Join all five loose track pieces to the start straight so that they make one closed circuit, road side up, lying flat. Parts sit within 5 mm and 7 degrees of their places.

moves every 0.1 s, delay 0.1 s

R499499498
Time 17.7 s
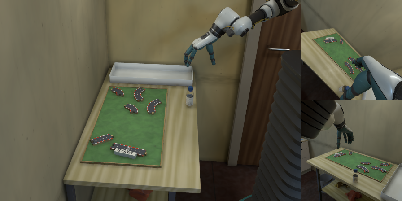C532 R557674602500600500401500486096t515488623i521606624m504606625r487607622l472604602e649620649

hold
Ri501500500r500489501l500498501
Ri502500500m501500500r500458494l502476507
Rm502500500r502437467l506446496
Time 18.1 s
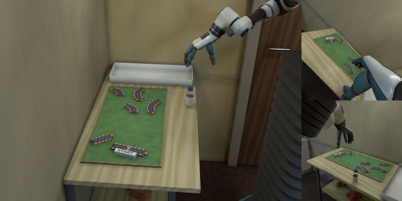C532 R557674602500600500401500486096t515488623i522605624m504606625r487598623l472602604e649619649

Rm502500500r503451448l507440468
Ri501500500l505463455
Rl501490466
hold
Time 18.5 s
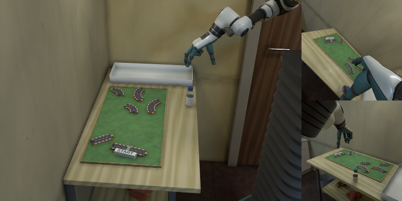C532 R557674602500600500401500486096t515488623i523605624m506606625r490539572l479537569e649619649

Rr500500498l500502495
R499502498r500501496l501501497e500502500
R499507498r500501496e499506501
R499516498r500500498l500500499e498510503
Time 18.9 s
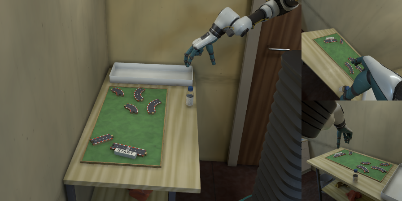C532 R557674602500600500401500486096t515488623i524605624m506606625r490540568l479539560e649620649

R499524498r500500499e498520501
R499530498e502536495
R498529498e503541492
R499525497500500499500e500529497
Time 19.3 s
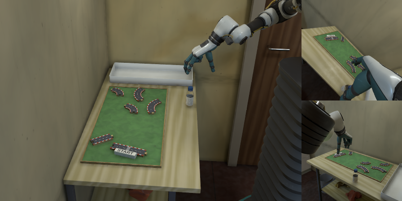C532 R557684602500600500401500486096t515488623i524605624m506606625r490540566l479539560e650628648

R500523498e497521501
R500524498501500499500e498521501
R500526498501500499500e498523500
R500529498500500498500e497524500
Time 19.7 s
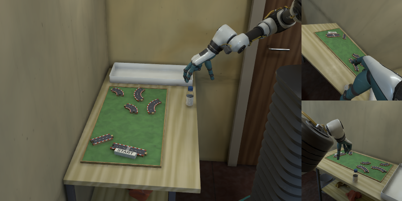C532 R557694602501600500401501486096t515488623i524605624m506606625r490540566l479539560e650639647

R500529498500500498500e497524500
R500527499500500498500e495516504
R500521499e475463524
R500511498e475456524
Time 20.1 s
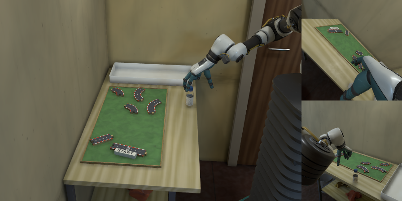C532 R557705602504600500401504486096t515488623i524605624m506606625r490540566l479539560e649649646

Re482468514
R500498497
hold
hold
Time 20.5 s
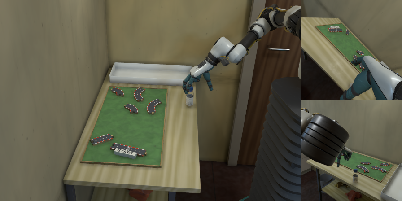C532 R557707602504600500401504486096t515488623i524605624m506606625r490540566l479539560e643638652

hold
B501498502
B506491511
B514480526
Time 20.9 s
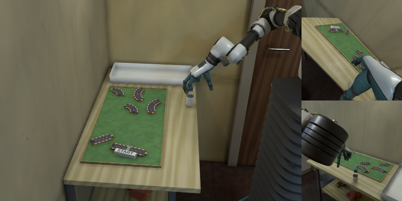C532 R557707602504600500401504485096t515488623i524605624m506606625r490540566l479539560e643638652

R497502501500500499500 B522469541
R495503503 B529460553
B535452563
B538449568
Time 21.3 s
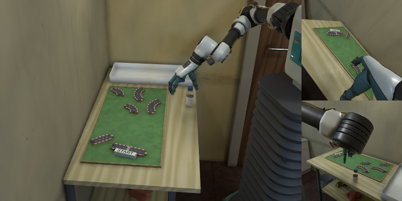C532 R537707601504600501404504473096t515488623i524605624m506606625r490540566l479539560e619637660

B538450567
R502498495 B536452564
B531458557
B525466547
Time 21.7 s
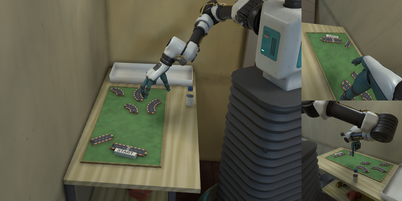C532 R506707594504600502411505455096t515488623i524605624m506606625r490540566l479539560e576637668

B517476532
B509487517
R503498498
hold
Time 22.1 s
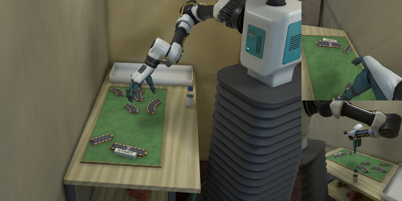C532 R493707588505600502415505448096t515488623i524605624m506606625r490540566l479539560e553637668

hold
hold
hold
hold
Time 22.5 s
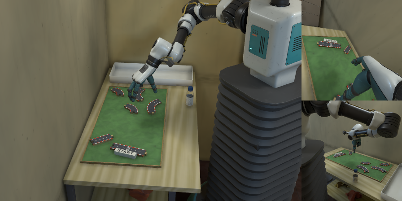C532 R495707588504600502415505448096t515488623i524605624m506606625r490540566l479539560e553637668

hold
hold
R497500499501500501500t500502501i500497501m500498500e518535495
R496502495501498501500t500512501i500492501m500488500e532571482
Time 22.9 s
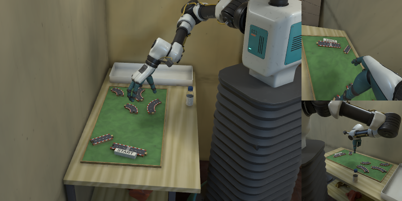C532 R494707589504600502415505448096t515488623i524605624m506606625r490540566l479539560e553637668

R498505487499495500500t500511501m500488500
R499505483499494500500t500506500i500495500m500495500
R498505483500494500500t500502500i500496500m500497500
R495508478500493500500t500505501m500497500r500500499l500500499
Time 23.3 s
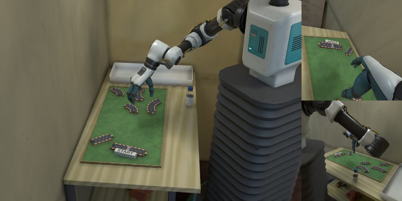C532 R493709585503600502417504444083t515499624i524596625m506596625r490540566l479539560e564663660

R492511471500491501500t500501500m500498500r499500500l501500500
R490515464500489501500r499500500
R489517457500487501500r500500501
R487518452500485501500
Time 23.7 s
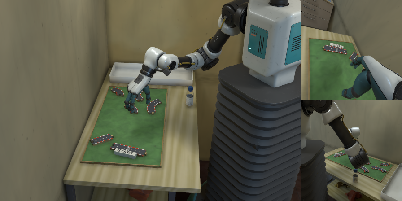C532 R490714574503600502425503434079t515500624i524594626m506593625r490540566l479539560e568684638

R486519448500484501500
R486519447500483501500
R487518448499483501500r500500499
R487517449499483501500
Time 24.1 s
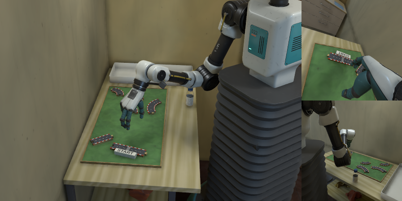C532 R485722554502600502441503420079t515500624i524594626m506593625r490540567l479539560e566694608

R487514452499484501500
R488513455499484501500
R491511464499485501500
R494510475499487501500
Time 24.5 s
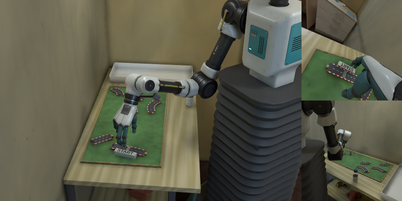C532 R480728536501600501459502409079t515500624i524594626m506593625r490540566l479539560e560693589

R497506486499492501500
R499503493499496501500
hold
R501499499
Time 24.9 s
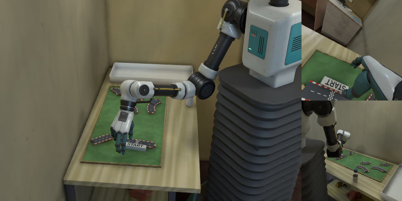C532 R479731531500600500469500405079t515500624i524594626m506593625r490540566l479539560e557691583

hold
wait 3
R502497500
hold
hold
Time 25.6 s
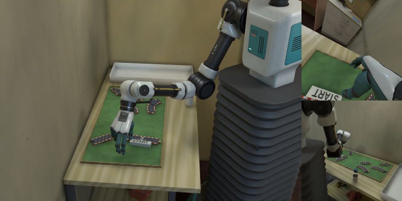C532 R479731530500600500469500405079t515500624i524594626m506593625r490540566l479539560e557691583

hold
R510493510500498500500
R519490521500496500500
R529491533500494500500
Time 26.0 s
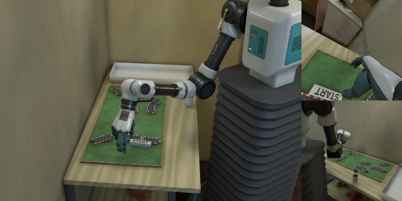C532 R481729532500600500470500405079t515500624i524594626m506593625r490540566l479539560e557691584

R533495537500493500500
R530500533500493500500
R523503525500494500500
R513504514500496500500
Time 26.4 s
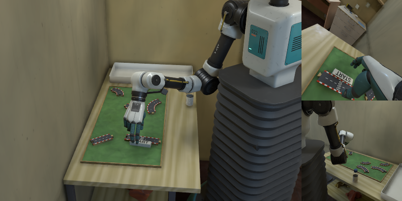C532 R491728546499600500479500402079t515500624i524594626m506593625r490540566l479539560e565695600

R506503506
R502501501
hold
hold
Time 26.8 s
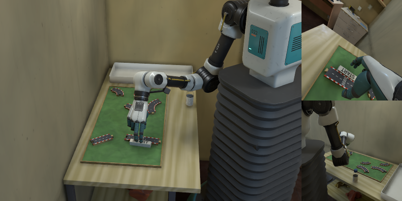C532 R494730548500600500481500402079t515500624i524594626m506593625r490540566l479539560e567695605

hold
R501500500
R501502500
R501504500
R501505499
R501505499
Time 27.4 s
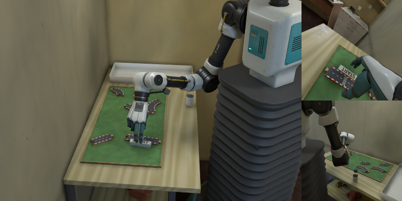C532 R494731548500600500481500402079t515500624i524594626m506593625r490540566l479539560e567695605

R501505499
R501505500
R501505500
R501505500
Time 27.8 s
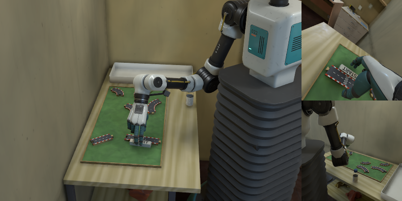C532 R494733548500600500481500402079t515500624i524594626m506593625r490540566l479539560e567695605

R501505499
R501505499
R501504499
R501503500
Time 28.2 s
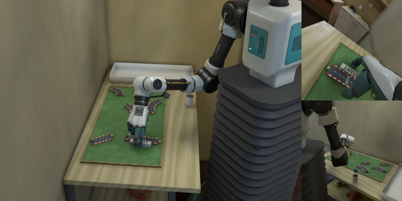C532 R494736548500600500481500402079t515500624i524594626m506593625r490540566l479539560e568695604

R501503500500500499500
R501502500
R500502499
R500502499
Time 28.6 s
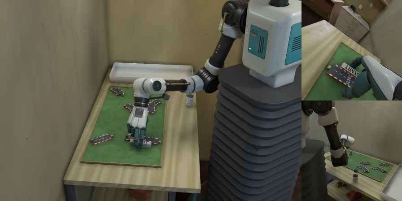C532 R494738548501600500481500402079t515500624i524594626m506593625r490540566l479539560e568695604

R501502499
R501503500
R501504500
R501498500
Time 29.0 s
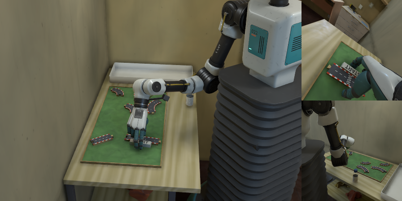C532 R494739548500600500481500402079t515500624i524594626m506593625r490540566l479539560e568695604

hold
hold
hold
hold
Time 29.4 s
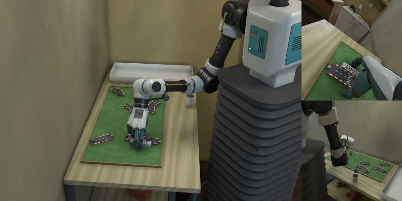C532 R494739548501600500481500402079t515500624i524594626m506593625r490540566l479539560e568695604

hold
Rt500506500i500496500m500495500
R500498500t500512500i500490500m500489500
Rt500513500i500489500m500488500
Rt500512500i500489500m500488500
Rt500511500i500488500m500488500
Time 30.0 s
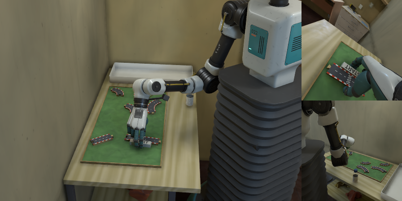C532 R493738548501600500481500402059t515510624i524585626m506584625r490540566l479539560e567695604

Rt500499500i500501500m500499500
Rt500508500i500499500m500498499r500500499l500500499
Rt501517498i499496499m500495498r500500497l500500497
Rt501521497i499492499m500492498
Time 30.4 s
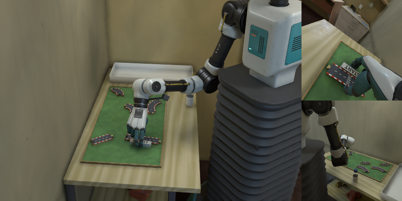C532 R493738548501600500481500402055t515511625i524582626m506581626r490540565l479539559e567695604

Rt501518497m500491498r500500497l501500497
Rt501519497i499489499m500488498r500500497
Rr500500497l501501498
Rr500500497l500500498
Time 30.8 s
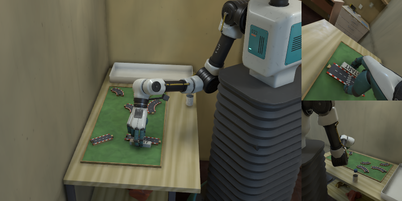C532 R493739548501600500481500402054t516513624i523581625m506581625r490540561l479539556e567695604

hold
Rm500489498r500501497l500500498
R501495499
R501488499
R501481501500498501500t500520497i500490499r499501499l500501499
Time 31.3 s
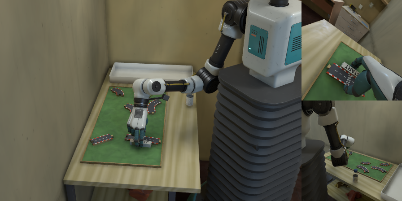C532 R494738548501600500481500402054t516512624i523581625m506581626r490540558l479540553e567695604

R501478504500495501500
R502479511500488500500
R502482519500480500500r500501499l500501499
R502488529500473500500
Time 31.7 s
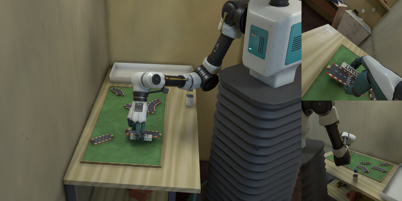C532 R494731551500600500491500400054t515513624i524581625m507581626r490541557l478541552e565694607

R503494537500467500500
R504497541500464499500
R504498540500463499500
R504500534500465500500
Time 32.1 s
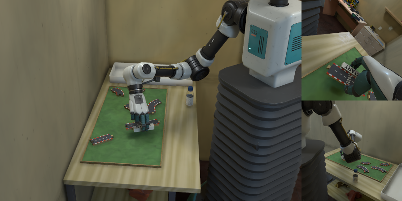C532 R494729565500600500533500406054t515513624i524581625m507581626r490542556l478542551e555688619

R503504527501469500500
R503506519501476500500t502520497r500501499
R502507512500483499500
R502507506500490500500
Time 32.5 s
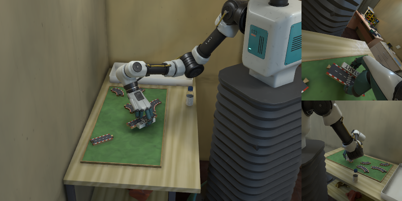C532 R495731575500600500566500425054t515513624i524581625m507581626r490542556l478542551e549684620

R501507503
R501505501501498500500
R501503500
hold
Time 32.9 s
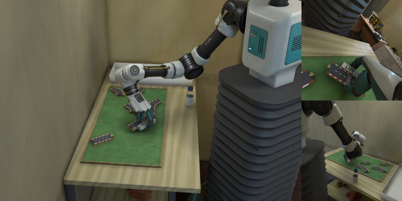C532 R495734576500600500571500430054t516513624i524581625m507581626r490543556l478542551e549685618

hold
hold
R501499500
R501501499
R501503499
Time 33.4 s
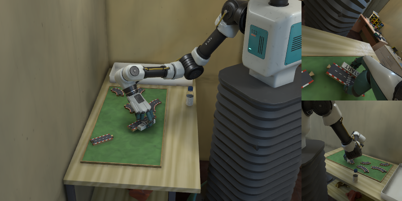C532 R495735576500600501571500430054t516513624i524581625m507581626r490543556l478542551e549685617

R501504498
R501503499500501501500
R501503499
R501503500
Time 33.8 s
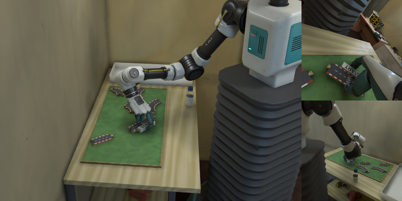C532 R495737576500600501571500429054t516513624i524581625m507581626r490543556l478542551e549686616

R501503500
R501501500
hold
hold
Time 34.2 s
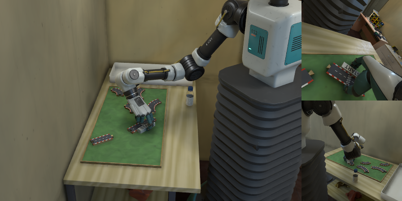C532 R495738576500600501571501429054t516512624i524581625m507581626r490543556l478542551e549686616

R501499499t501510499i499495500m499494499
Rt499500500i500499500m500499500
Rt500498500i500502500m500502500
Rt500497500i500505500m500505500
Rt500495500i500507500m500508500r500499502l500499501
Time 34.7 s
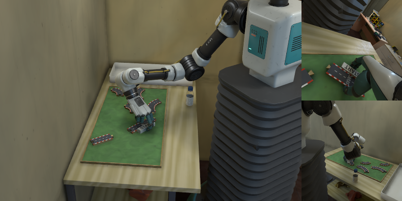C532 R495738576500600501571501429058t516510624i524582626m507582626r490543556l478542551e549686616

Ri500504500m500507500r500498506l501497503
Rt499498500m500506500r500499504l501498505
Rr500499503l501499503
Rr500499505l500500502
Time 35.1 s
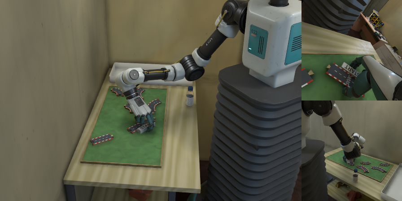C532 R495739576500600501571501429068t515506624i524587626m507589625r490541560l479539555e549686615

Rm500501500l500500502
Rr500500504
Rm499500500l501500502
Rm500499500
R501497500m500499500l500500502
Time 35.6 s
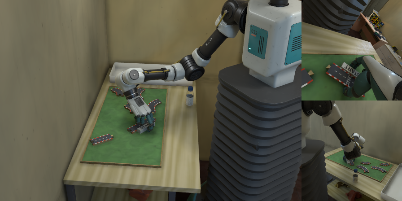C532 R495739576500600501571501429068t515506624i524587626m506590625r490540566l479539558e549686615

R501487500
R501476501t500505500i500496500m500495500l500500501
R500472504500502500500
R497477509500506500500t500505500i500496500m500495500
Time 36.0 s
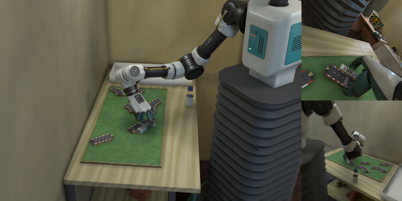C532 R495733576500600501571501429063t515508624i524585626m506586625r490540566l478539559e549685617

R492486519500513500500t500504500i500496500m500495500
R487494530500519500500i500499500m500499500
R481498544500524500500t500509499i499496499m500496499r500500498l500500499
R477498552500527500500t500502500i500498500m500498500r499500500l501500500
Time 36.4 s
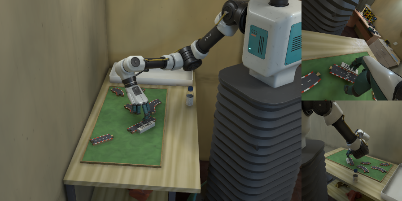C532 R491729584500600501556501417054t515513624i524582626m506582625r490540566l479539559e548680628

R475498557500529500500t500508499i500494499m500494499r500500499l500500499
R475498557500530500500t500497500i500501500m500500501r500500501l500500501
R475498557500530501500i500502500
R474498558500530501500
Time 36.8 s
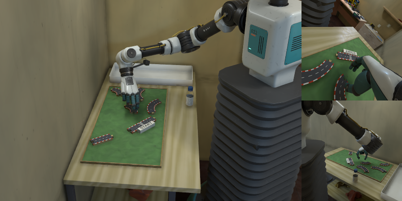C532 R481729605501600501522501402046t515517624i524579625m506579625r490540565l478539559e547666647

R474498558500530501500m500501500
R475498557500530501500
R475498557500530501500
R475498557500529501500
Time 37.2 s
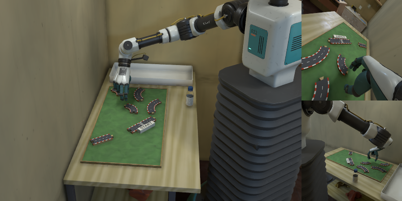C532 R470729627500600500482500402051t515514624i524580625m506580626r490540566l478539560e546654656

R476498553500529500500
R479500548501529500500
R483504539501527500500
R489508528501523501500
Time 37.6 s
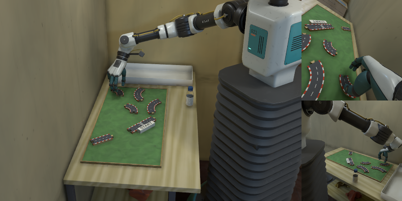C532 R460729647501600500446500416051t515514624i524580625m506580626r490540566l478539560e544651656

R494507515500515501500
R498504506500508501500
R500500501
hold
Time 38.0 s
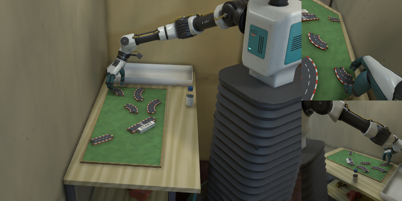C532 R457732653500600500431500427051t515514624i524580625m506580626r490540566l478539560e544653655

hold
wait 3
R502497498
hold
hold
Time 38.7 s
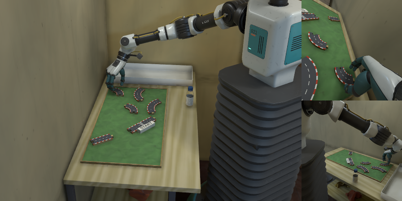C532 R457732653500600500431500427051t515514624i524580625m506580626r490540566l478539560e544653655

hold
R503504499
R504510499t500501500m500499499
R504513499501501500500t500506500i500497500m500497499r500500499l501500499
R503510499t500505500i500495500m500495500r500500501l501500500
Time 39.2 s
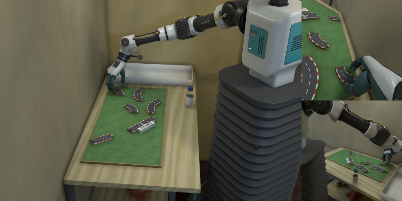C532 R458734653500600500431500427051t515514624i524580625m506580625r490540566l478539560e544654654

R502506498t500504500r500500501
R502503498t500508500i500490500m500491500
Rt500502500i500499500m500499500r500500499
Rt500507499i499497500m500497499r500500498l500500498
